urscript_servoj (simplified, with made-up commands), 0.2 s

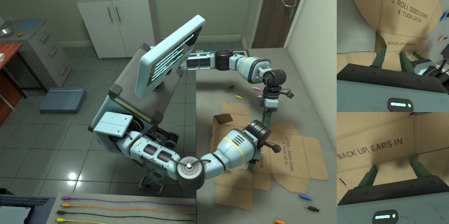R joints 132 20 -91 74 -87 91 48, 622 -105 15, 4 0 -100, 11 -99 0, 90. L joints 130 20 -76 64 -78 83 52, 661 58 96, 7 -45 -89, 11 -88 45, 41. Torso joints 245. Base. Camera 503 -645 927, -28 59 -76, 94 33 -9
right: servoj([2.2960, 0.3471, -1.5879, 1.2919, -1.5250, 1.5799, 0.8301])
right: rq_move(46)
left: servoj([2.2611, 0.3419, -1.3312, 1.1092, -1.3608, 1.4427, 0.9097])
left: rq_move(161)
set_torso([0.245])
set_base([0.000, 0.000, 0.0000])

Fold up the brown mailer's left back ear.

right: servoj([2.2775, 0.3395, -1.5959, 1.2852, -1.5306, 1.5620, 0.8236])
left: servoj([2.1859, 0.3180, -1.3364, 1.1109, -1.3819, 1.3529, 0.9043])
left: rq_move(158)
set_torso([0.244])
set_base([0.000, 0.000, 0.0006])
